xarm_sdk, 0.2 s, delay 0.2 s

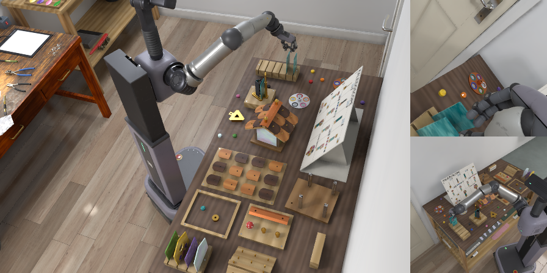R 619 -253 171, 0 0 -100, 56 -83 0, 14, tips 13 26 105, 20 52 105, 5 53 105, -8 33 55. Base. Camera -558 -1381 1527, 31 56 -77, 78 -61 -13
arm.set_servo_cartesian([619.4, -252.8, 170.6, 179.9, 0.0, 33.8])
arm.set_gripper_position(148)
arm.move_thumb(12.9, 26.0, 104.7)
arm.move_index(19.9, 52.4, 105.5)
arm.move_middle(5.2, 52.9, 105.1)
arm.move_ring(-8.5, 33.4, 55.1)
base.move(0.0, 0.0, 0.0)

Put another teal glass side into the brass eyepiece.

arm.set_servo_cartesian([619.7, -252.7, 160.1, 179.8, 0.2, 29.4])
arm.set_gripper_position(149)
arm.move_thumb(12.9, 25.8, 104.7)
arm.move_index(19.8, 52.5, 105.5)
arm.move_middle(5.2, 52.9, 105.0)
arm.move_ring(-8.5, 33.6, 54.7)
